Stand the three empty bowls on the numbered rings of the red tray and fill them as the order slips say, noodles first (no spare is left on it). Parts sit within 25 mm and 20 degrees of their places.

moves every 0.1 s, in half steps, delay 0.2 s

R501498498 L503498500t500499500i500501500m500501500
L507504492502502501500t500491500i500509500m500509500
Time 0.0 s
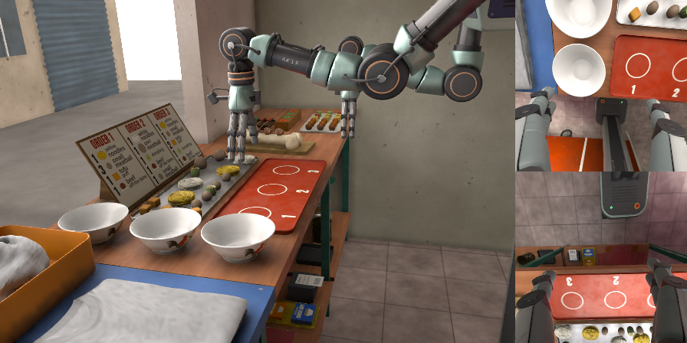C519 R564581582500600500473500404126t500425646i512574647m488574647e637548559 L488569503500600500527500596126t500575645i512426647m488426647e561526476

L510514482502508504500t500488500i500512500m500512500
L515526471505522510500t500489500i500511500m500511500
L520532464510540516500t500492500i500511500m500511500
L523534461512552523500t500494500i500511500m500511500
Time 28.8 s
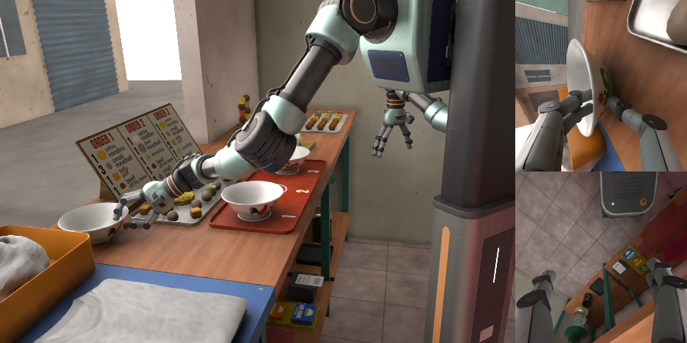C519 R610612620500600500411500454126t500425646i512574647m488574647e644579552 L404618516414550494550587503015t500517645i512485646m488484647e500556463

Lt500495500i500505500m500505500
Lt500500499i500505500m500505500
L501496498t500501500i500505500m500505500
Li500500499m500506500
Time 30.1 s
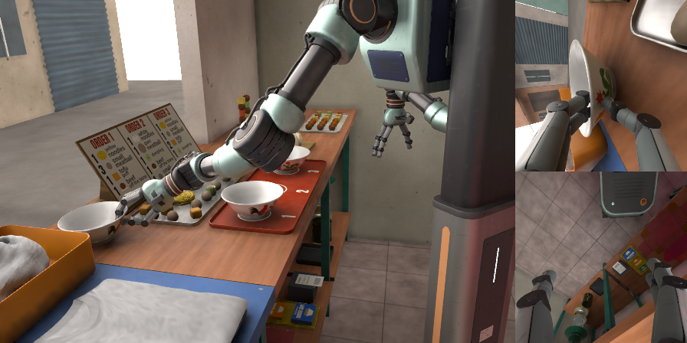C519 R610612620500600500411500454126t500425646i512574647m488574647e644579552 L404616516414550494550587504000t500510644i512493647m488493646e498554462

L563442546500526500500
L578456559498532499500
L584472565500536497500
L586484563501536498500
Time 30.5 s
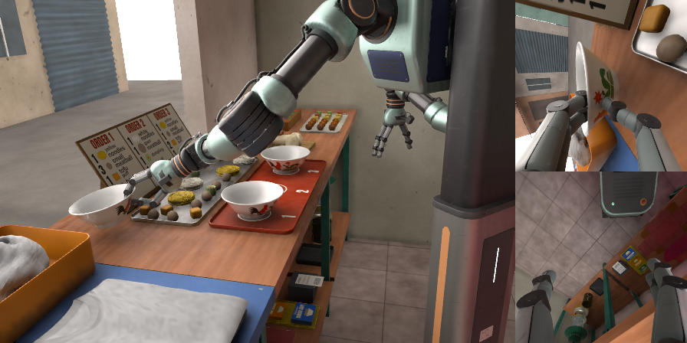C519 R610612620500600500411500454126t500425646i512574647m488574647e644579553 L412604522414551503551586499000t500509644i512492647m488492647e493542454

L588490563500536500500
L589492559498534499500
L594492557498536499500t500478489
L596492554500536500500
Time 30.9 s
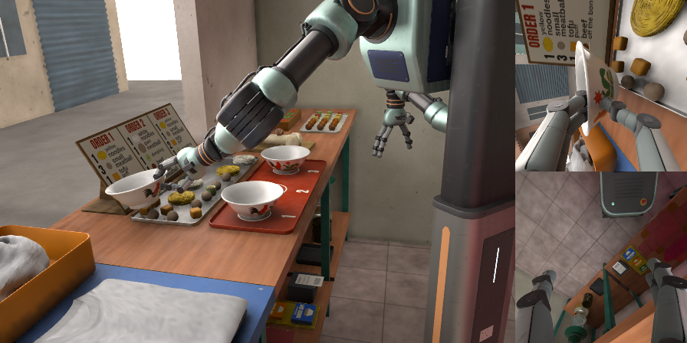C519 R610612620500600500411500454126t500425646i512574647m488574647e644579553 L430601536419553525551585485000t500509644i512492647m488492647e494540450

L597494549501534498500
L597494547500532497500
L600494546498532499500
L600494544500532500500
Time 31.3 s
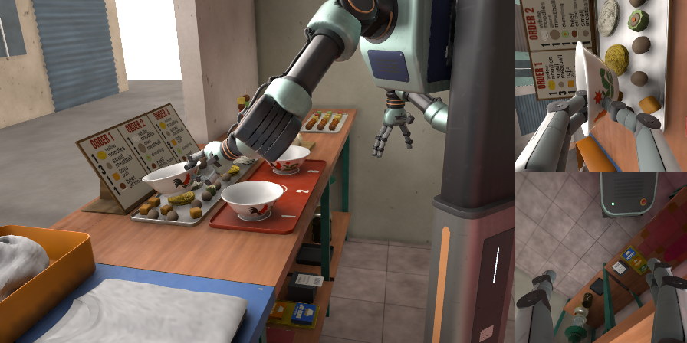C519 R610612620500600500411500453126t500425646i512574647m488574647e644579552 L450600548429555544547584472000t500509644i512492647m488492647e502546447

L602494541500532500500
L603496536498532499500
L605498535498532499500
L602502532498532499500
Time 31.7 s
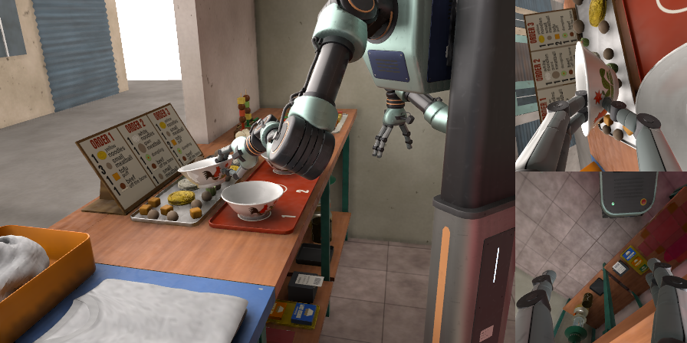C519 R610612620500600500411500453126t500425646i512574647m488574647e644579552 L471599558441556558540583460000t500509644i512492647m488492647e519556446

L601508529498532499500t500479489i500523487
L597518523500528500500
L591526520500524500500
L573538513500518500500
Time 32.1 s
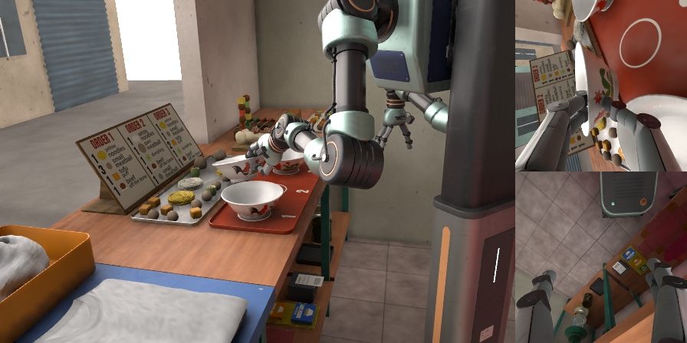C519 R611612620500600500411500453126t500425646i512574647m488574647e644579553 L493601565457559568531581450000t500509644i512492647m488492647e542564449

L554548507501512498500
L533550502
L517544499
L505534497500502500500
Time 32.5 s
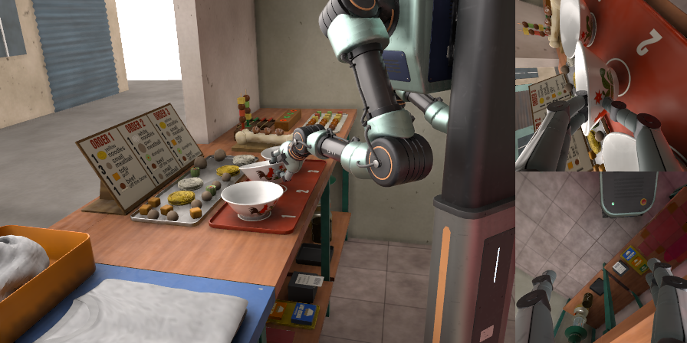C519 R611612620500600500411500454126t500425646i512574647m488574647e644579553 L509609569466559573525581447000t500509644i512492647m488492647e564566455

L501526498t500484492i500517491m500516492
L500512500t500494498i500505498m500505498
Lt500501500i500498501m500498501
Lt500501499i500497500m500497500
